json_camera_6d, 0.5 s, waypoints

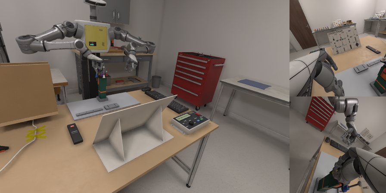R -359 -189 1109, -1 93 37, 96 -10 28, 0, tips 17 42 134, 26 57 135, 6 60 135, -11 47 60. L -140 -210 1174, -41 90 14, -60 -38 70, 20, tips 15 -25 122, 17 -76 124, 7 -47 80, -11 -43 71. Base. Camera 557, 10 -90 -42
{"right": {"position": [-0.359, -0.189, 1.109], "rotation": [-0.296, -0.355, 0.887, 0.955, -0.103, 0.278], "gripper": 0.000, "thumb": [0.017, 0.042, 0.134], "index": [0.026, 0.057, 0.135], "middle": [0.006, 0.060, 0.135], "ring": [-0.011, 0.047, 0.060]}, "left": {"position": [-0.140, -0.210, 1.174], "rotation": [-0.688, -0.201, -0.698, -0.600, -0.383, 0.702], "gripper": 0.020, "thumb": [0.015, -0.025, 0.122], "index": [0.017, -0.076, 0.124], "middle": [0.007, -0.047, 0.080], "ring": [-0.011, -0.043, 0.071]}, "base": [0.000, 0.000, 0.000]}

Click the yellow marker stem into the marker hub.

{"right": {"position": [-0.358, -0.188, 1.108], "rotation": [-0.296, -0.359, 0.885, 0.955, -0.098, 0.280], "gripper": 0.002, "thumb": [0.017, 0.041, 0.133], "index": [0.026, 0.059, 0.135], "middle": [0.006, 0.061, 0.135], "ring": [-0.011, 0.047, 0.060]}, "left": {"position": [-0.140, -0.208, 1.173], "rotation": [-0.687, -0.201, -0.698, -0.600, -0.384, 0.702], "gripper": 0.021, "thumb": [0.016, -0.024, 0.122], "index": [0.017, -0.077, 0.123], "middle": [0.007, -0.047, 0.079], "ring": [-0.010, -0.044, 0.071]}, "base": [0.000, 0.000, 0.000]}
